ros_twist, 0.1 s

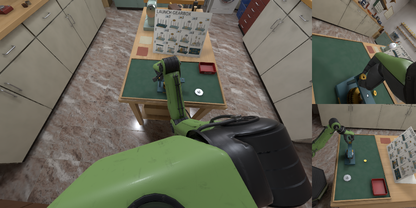R 536 -171 127, 7 -18 -98, 98 22 2, 8, tips 18 31 124, 15 63 125, 7 44 67, -10 41 59. Base. Camera 111 -17 639, 43 -13 -89, -29 -96 0

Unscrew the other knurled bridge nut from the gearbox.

twist: {linear: {x: -0.007, y: -0.005, z: -0.004}, angular: {x: -1.23, y: -0.32, z: 1.61}}
gripper: {position: 0.000}
thumb: {thumb_x: 0.000, thumb_y: 0.000, thumb_z: 0.000}
index: {index_x: 0.000, index_y: 0.000, index_z: 0.000}
middle: {middle_x: 0.000, middle_y: 0.000, middle_z: 0.000}
ring: {ring_x: 0.000, ring_y: 0.000, ring_z: 0.000}
cmd_vel: {linear: {x: 0.000, y: 0.000}, angular: {z: 0.00}}
